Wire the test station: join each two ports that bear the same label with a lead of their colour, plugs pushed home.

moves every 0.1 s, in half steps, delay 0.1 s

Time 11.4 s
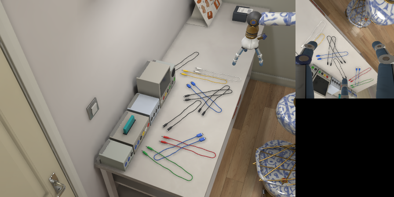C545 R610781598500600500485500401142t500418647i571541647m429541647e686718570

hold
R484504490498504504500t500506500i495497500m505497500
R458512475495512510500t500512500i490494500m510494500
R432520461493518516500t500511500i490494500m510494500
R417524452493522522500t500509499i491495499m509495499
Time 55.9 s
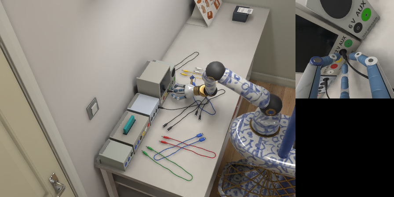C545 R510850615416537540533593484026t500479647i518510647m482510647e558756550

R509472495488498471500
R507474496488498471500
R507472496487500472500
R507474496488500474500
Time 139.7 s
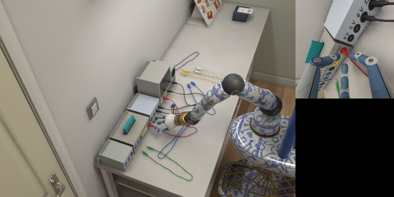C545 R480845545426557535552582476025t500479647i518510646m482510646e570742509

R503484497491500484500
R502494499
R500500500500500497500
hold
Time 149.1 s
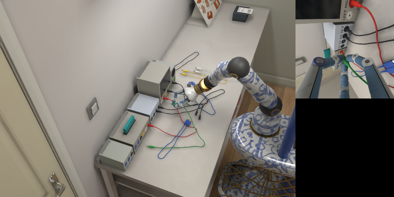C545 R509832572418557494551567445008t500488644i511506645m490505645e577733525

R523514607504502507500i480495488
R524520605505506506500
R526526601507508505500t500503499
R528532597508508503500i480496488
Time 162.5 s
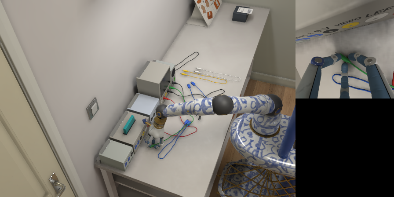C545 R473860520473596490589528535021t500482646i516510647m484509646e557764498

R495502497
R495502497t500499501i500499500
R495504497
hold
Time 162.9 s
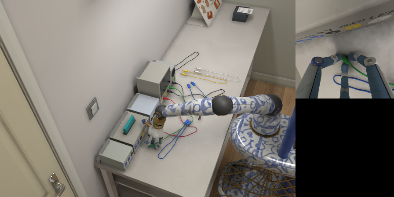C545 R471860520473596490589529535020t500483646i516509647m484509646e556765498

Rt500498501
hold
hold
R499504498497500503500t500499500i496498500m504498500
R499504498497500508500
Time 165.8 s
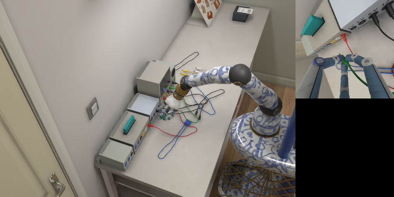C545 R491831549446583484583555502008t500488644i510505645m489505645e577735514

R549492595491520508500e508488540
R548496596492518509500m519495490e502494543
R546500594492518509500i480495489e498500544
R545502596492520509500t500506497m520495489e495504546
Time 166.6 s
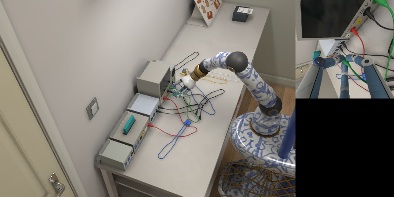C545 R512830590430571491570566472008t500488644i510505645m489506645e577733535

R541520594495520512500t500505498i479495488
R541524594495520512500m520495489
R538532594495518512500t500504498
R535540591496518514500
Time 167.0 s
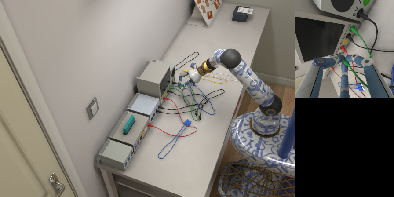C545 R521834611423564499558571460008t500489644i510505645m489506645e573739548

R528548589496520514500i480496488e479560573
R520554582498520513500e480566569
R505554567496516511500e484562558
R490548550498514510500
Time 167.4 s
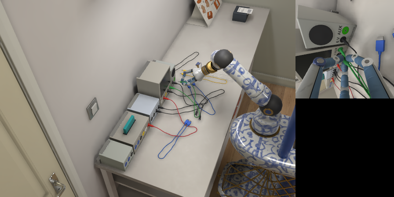C545 R526845630418556508545574451008t500489644i510506645m489506645e569752565

R482536531500510506500t500503498
R480526514500506503500m520496488
R485514505i479496488
Rt500509496i483490490m517490490
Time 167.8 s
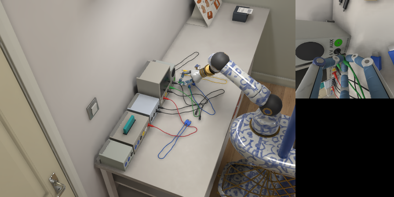C545 R523852636416553512539575447008t500488643i510506645m489506645e567761571

Ri483490489m517490490
Rt500508496
R500500500t500508496
hold
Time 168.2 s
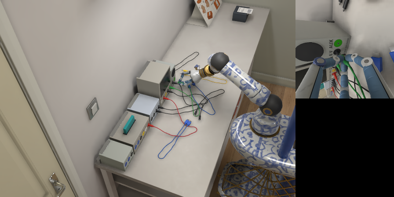C545 R522852636416553512539575447007t500489644i510504645m489505645e566761571

hold
R497500515499502496500
R498500531498502491500
R496500532498502491500
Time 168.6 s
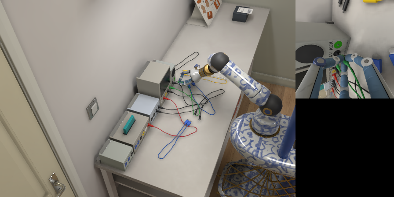C545 R522852638417555513541574447007t500489644i510504645m489505645e566761572

R497500524499502496500
R495498515
R492498509500502500500
R491500505
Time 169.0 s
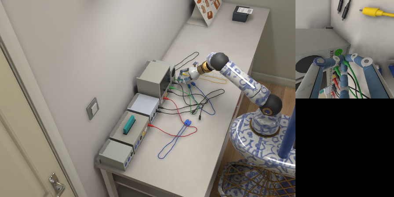C545 R521852643419557513542572445007t500489644i510504645m489505645e567763573

R491500502
hold
hold
hold
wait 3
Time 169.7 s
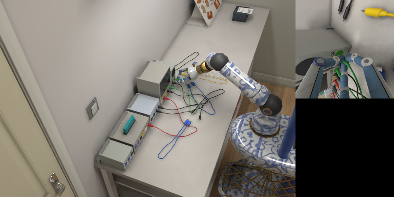C545 R520852643419557513542572445007t500489644i510504645m489505645e566763573

hold
R493502501t500514492i475488483m525487483
R488502502500502500500t500516491i474487481m526486481
R487500503i474487480m527486480
R485500505499502498500
R485502505t500515491
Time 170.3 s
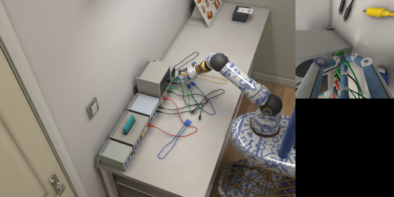C545 R518852644419557514541572445006t500490643i510504645m489505645e566764573

R484504506500500500500
hold
hold
hold
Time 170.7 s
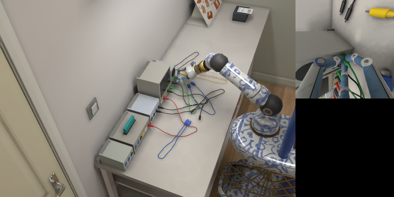C545 R517852644419557514541572445006t500491643i510504645m489505645e566764573

R496502501t500507496i485492491m515492491
R497502500t500501500i499500500m501500500
Rt500499500i501500500m499500500
R497500500501500502500t500498500i501501500m499500500
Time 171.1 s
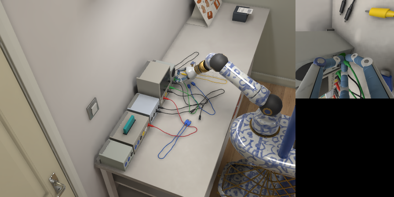C545 R517852644419557514541572444008t500490643i511505646m488506646e566764573

R502502496510500505500t500498500i501501499m499500499
R509502492521502509500t500497500i502501499m499501499
R512504490526504512500t500497500i502502499m499502499
R511504491530504514500i501501500
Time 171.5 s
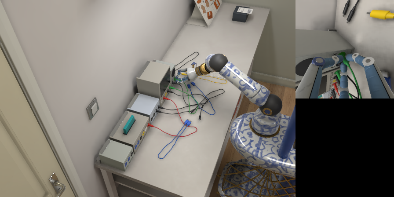C545 R518852644417552521537579452012t500487643i513506645m486505645e565764572

R512504492533504514500t500501500m498504501
R512504492531504515500
R512506492531502515500t500499501i503502501m496506502
R512506492531502515500t500495502i503503501m495507502
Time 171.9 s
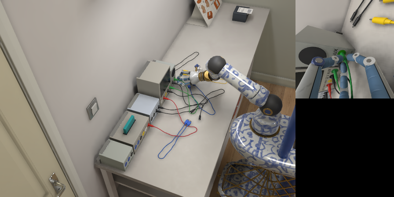C545 R520853643413536533527592471013t500487643i514507645m486505644e563766571

R511504491533504517500t500494503i503503501m495508503
R511504491531504515500m495507503
R506504495521502509500t500497501m496505502
hold
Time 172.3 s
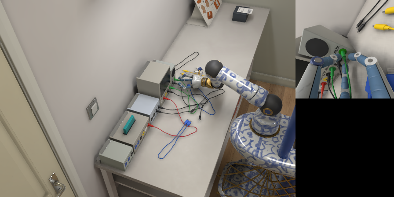C545 R522853641411519542517598492024t500481646i517509646m481513647e560773572

R502500499
Rm499500500
Rm500499500
Rt500500501m501498500
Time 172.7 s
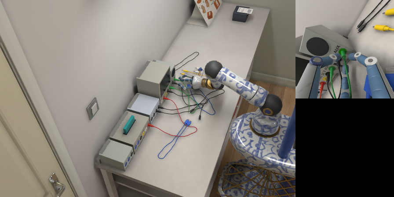C545 R523853641411518542516598493027t500480646i517510646m480514648e560775572

R500498500t500504500i496498500m505495499
R501496502t500504500m506495499
Rt500505500m506496499
Rt500504500i496498500m505497499
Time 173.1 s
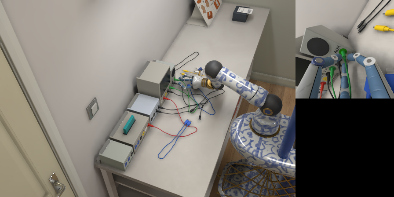C545 R523853641411518542516598493018t500483646i514508646m484510647e560775572

Rt500504500i496498500m505497500
Rt500505500i496498500m504497500
Ri497498500m504497500
R497498500t500502499i497498498m504498498
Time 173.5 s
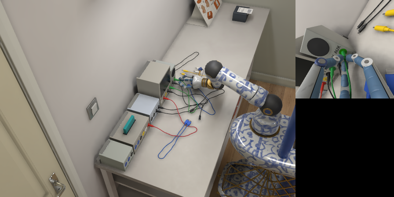C545 R523853641411518542516598493008t500489646i510506646m489506647e560774572

R496498501t500507496i490494494m510494494
R491498502t500502499i497498498m503498498
R488498505t500504499i495497498m506497498
R487498506500500503500t500503499
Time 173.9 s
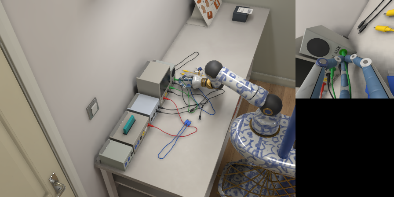C545 R522853641411518542516598493001t500492645i508504645m492504645e560774572

R482500507
R478500508
R477498509t500503499i494497497m507496497
R478500508t500503499i492496496m508495495
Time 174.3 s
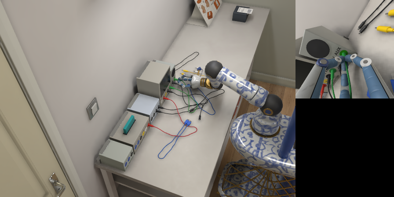C545 R520852642411517542515599493002t500493644i509503645m491505646e560775572

R482498507t500502499i493498497m507496496
R482500507
Rt500501500m507496497
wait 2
R490500503t500499500i495499498m506496497
R496500501t500494502i501502500m500499500
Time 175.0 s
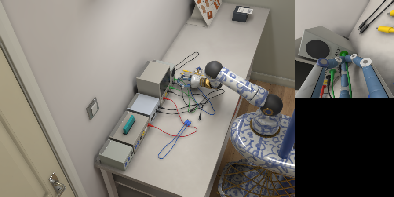C545 R520852642411517542516598493001t500494644i508504645m491506646e560775572

R498500501t500488503i507505501m494503501
R498500501500500497500t500487502i509506501m492504501
R502500499495500488500t500491501i508506501m492505501
R506496495489500478500i504503501m493504501
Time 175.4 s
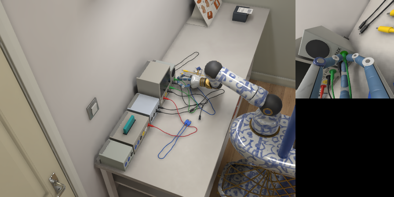C545 R520852643411518542516598493015t500484646i514507646m487507646e559775572

R510486494488500474500m494503500
R512478492487500472500m496502500
R512474492487500472500
R510472494487500472500
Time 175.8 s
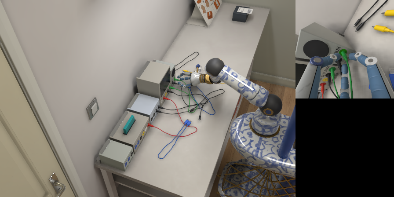C545 R522850641416537540533593484026t500480647i518510647m481512646e561765566

R510472497487500472500m501499500
R510472497488500471500m502498500
R509472495488500471500m503498500
R509472495488500474500
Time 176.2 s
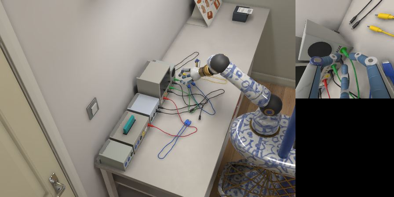C545 R525845640426557535552582476026t500480647i518510647m480511646e565753559

R506482498491500484500
hold
hold
hold
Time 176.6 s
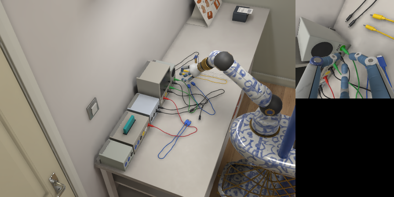C545 R526842639434568531561573471025t500479647i518510647m482510646e567748556

R513486484500504500500t500498500i502501500m498501500
R521472466499508498500
R513474447500520497500
R501486439499530496500
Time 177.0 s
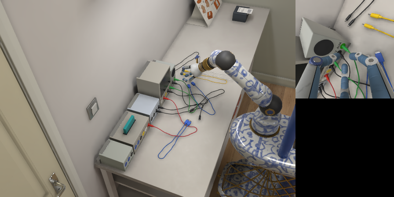C545 R529839636435568533561573469027t500478647i519511647m481510646e570744552

R491494431497536497500
R488498431497538497500e507478413
R488500431496536495500e505486414
R487502432496536495500e508492420
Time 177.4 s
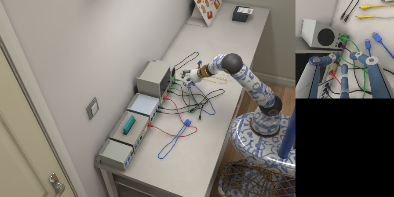C545 R528837622446570547552572454029t500478647i520511647m481511646e572737535

R487502432497538497500e510496426
R487500432497538497500e510500428
R485500434496536495500
R487500438497534497500
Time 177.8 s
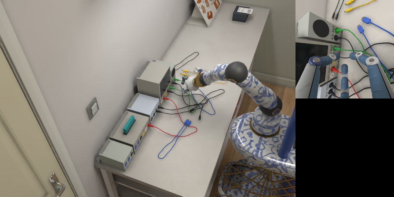C545 R526837608462572558539569439029t500478647i520511647m481511646e574736518

R490500461499520498500
R497500487499506498500
hold
hold
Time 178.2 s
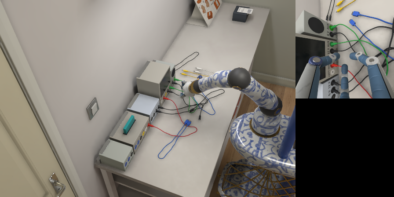C545 R524837599473574562529568433029t500478647i520511647m481511646e576736511

R499500498500500500500
R495502497500504500500
R488508489498512501500
R479516478494524502500
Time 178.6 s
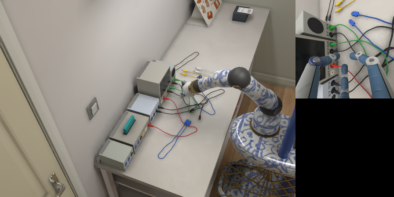C545 R524837599474574562529567432029t500478647i520511647m481511646e575737511

R470524462491538502500e478516505
R466532442490550503500e472522508
R467536421491558505500e468526506
R474536401491562502500e467530507
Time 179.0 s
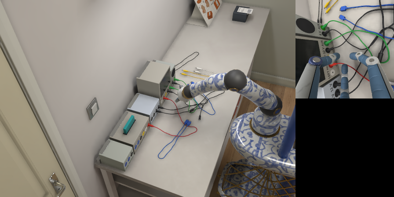C545 R518842591489577563508564423029t500478647i520511647m481511646e571740511

R482532386490564501500e468532509
R493526380492562499500e471530509
R502516385492556497500e475526511
R508506401495546494500e478522511
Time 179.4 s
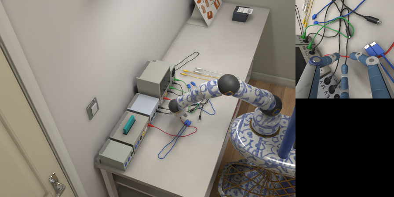C545 R515850567517580557470560425029t500478647i520511647m481511646e564747512

R507500425496534495500e484518509
R506498455496520495500e490510506
R503498482497508497500e495504504
hold
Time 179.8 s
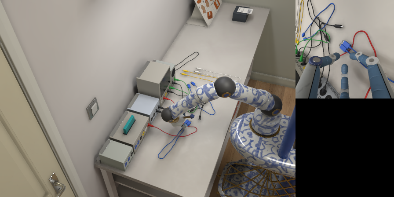C545 R516850550533581549454559434029t500478647i520511647m481511646e561751513

hold
hold
R511506522491500487500
R521512543485498473500
